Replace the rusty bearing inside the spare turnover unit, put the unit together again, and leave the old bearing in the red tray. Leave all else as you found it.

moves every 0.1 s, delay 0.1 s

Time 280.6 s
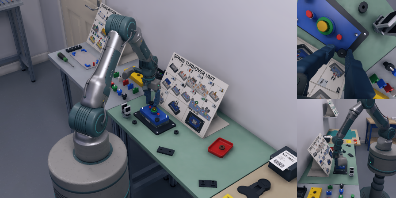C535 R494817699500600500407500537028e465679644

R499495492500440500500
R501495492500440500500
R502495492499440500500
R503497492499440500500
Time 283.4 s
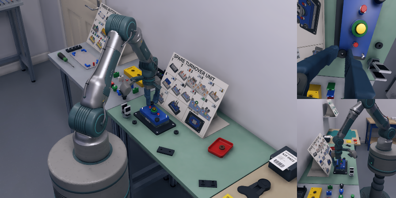C535 R494818696500600499403499476023e466680644

R501499505501559499500
R502499505501560499500
R503499504501556498500
R502499502501534498500
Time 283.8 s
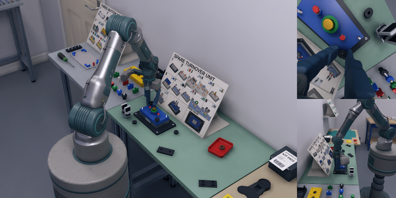C535 R494818699499600499420499559023e466681645

R501499500501512498500
hold
hold
R500499500499500499510
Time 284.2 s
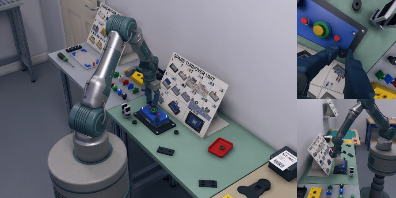C535 R495818699500600501426499568023e466680645

R499499500499496499505
R497497498500475499500
R496496495500452500500
R496494492500441500500
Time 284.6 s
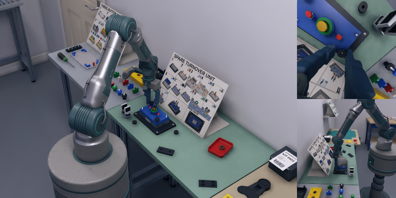C535 R494818699500600500407500537028e465680645

R499495491500440500500
R501495491500440500500
R503495492500441500500
R504496493499441500500
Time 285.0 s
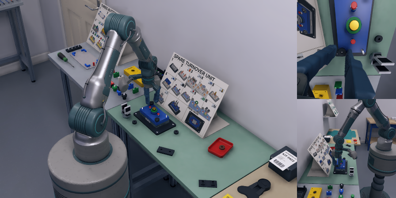C535 R494816696500600501413501451028e465677642

R504498493499440500500
R505501495500440500500
R507502496500441500500
R508503498500441500500
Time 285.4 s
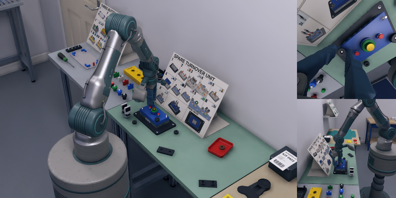C535 R496816694500600500484500401028e467678642

R507503500500440500500
R506502502500440500500
R504501503500445499500
R502501502500465499500
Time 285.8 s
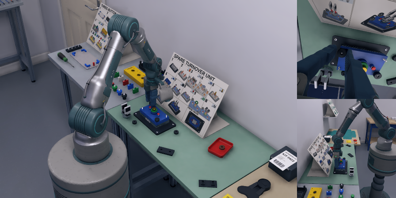C535 R499818695500600500566500424028e468680643

R500500500
hold
R500499499501501500500
hold
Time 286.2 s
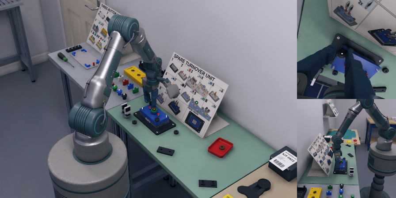C535 R499818695500600500574500432028e468680643

hold
R499498499500500500472
R498498499500504500500
R497499498500525500500
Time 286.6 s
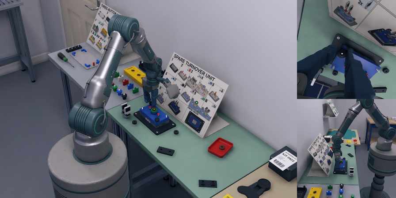C535 R499818695500600500572500431027e468680643

R495499497500547500500
R494499497500558500500
R493499498500560500500
R493499500501560501500
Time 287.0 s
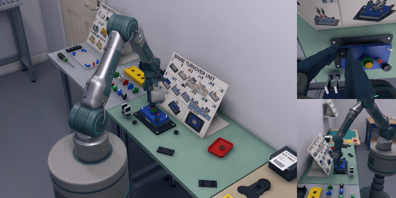C535 R497818694501600499502499400023e467679643

R494499501501559501500
R494499503501559501500
R495499504501560500500
R496499505501560500500
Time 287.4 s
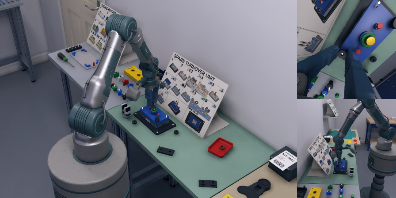C535 R495818695500600499423500436023e466679644

R498499505501559500500
R499499506501559500500
R500499506501560499500
R502499505501560499500
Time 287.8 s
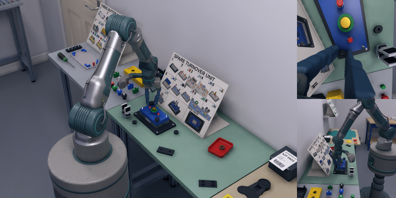C535 R494818698499600499402500521023e466680645

R503499505501555499500
R503499502501534498500
R501499500501512498500
hold
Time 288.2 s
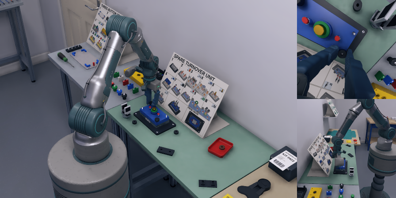C535 R495818699499600500426499567023e466681645

hold
R500499500500500499510
R499499500500496499506
R497497498500475499500
R496495495500452500500
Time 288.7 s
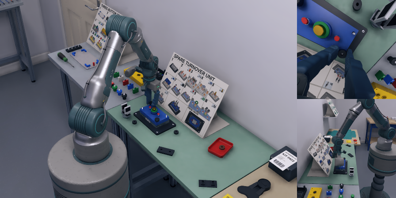C535 R494818699500600500422500563032e466680645

R497494493500442500500
R499495491500441500500
R501495491500440500500
R502495492499440500500
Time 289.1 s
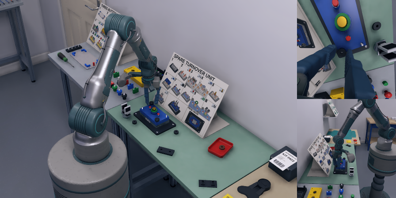C535 R493816697500600501402500482029e465678643

R503497493499440500500
R505499494500441500500
R506500495500441500500
R507501496500440500500
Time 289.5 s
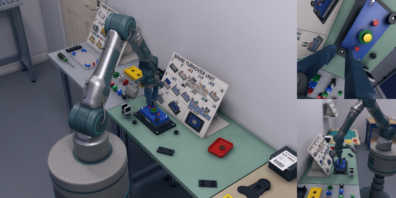C535 R495816694500600501452500412029e466677642

R507503498500440500500
R507503499500441500500
R506503501500441499500
R505502503500444499500
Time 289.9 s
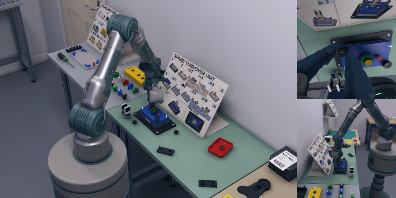C535 R498817694499600500539500408029e468679642

R502500503500465500500
R500499500500488500500
hold
hold
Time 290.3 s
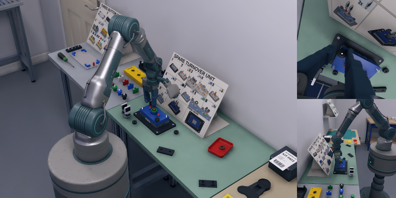C535 R499818695500600499574500433029e468680643

R499499500501500500471
R499499500501504500500
R497499498500525500500
R495499497500548500500
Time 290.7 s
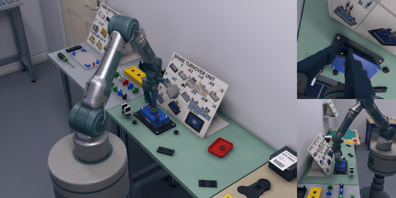C535 R499818695500600500569500428024e468680643

R494499498500558500500
R494499499500560500500
R494499500500560500500
R494499501500560500500
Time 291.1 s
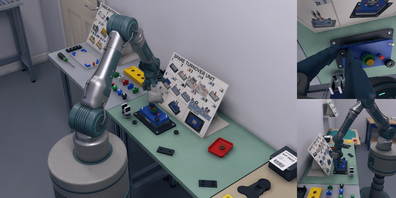C535 R497818694501600500490500400023e467679643

R495499502501559500500
R496499503501559500500
R497499504501560500500
R498499505501560500500
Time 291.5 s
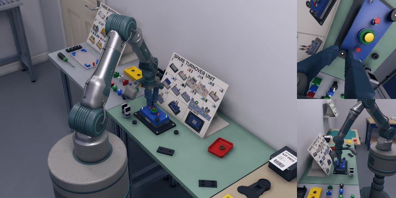C535 R494818696501600499416500445023e466679644

R499499505501559500500
R500499505501559500500
R502499505501560499500
R503499504501556499500
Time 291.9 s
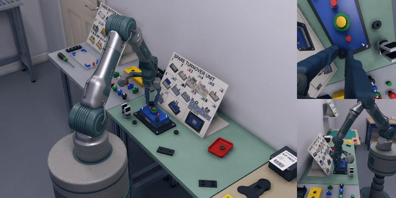C535 R494818698499600499405500531023e466680645

R502499502501535499500
hold
hold
hold
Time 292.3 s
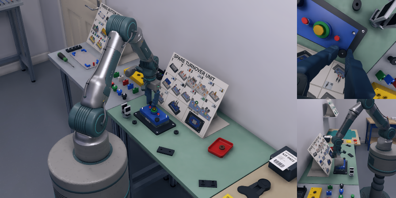C535 R495818699499600500426500568023e466681645

R499499499500500499510
R499499500500496499506
R497497498501475500500
R495495495501453501500
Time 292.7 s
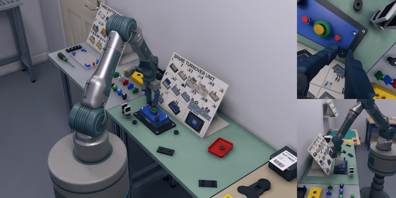C535 R494818699500600500417499556032e466680645

R496494492501442502500
R499494491500440503500
R501494491499440503500
R502495492499440502500
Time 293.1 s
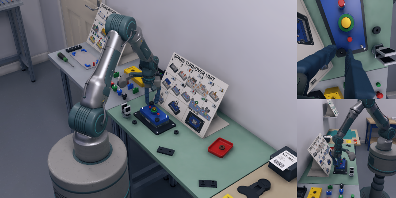C535 R493816696496600499404496471029e466679643

R503498493499440502500
R505501493498440502500
R507503495498441501500
R507503496498441500500
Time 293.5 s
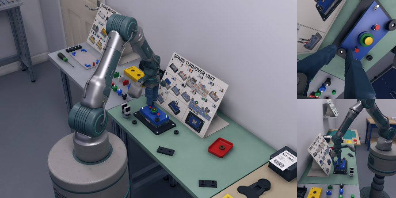C535 R496816694497600494463493407029e467680644

R507503498498440500500
R506504500498444499500
R504502501499466499500
R501499500499488499500
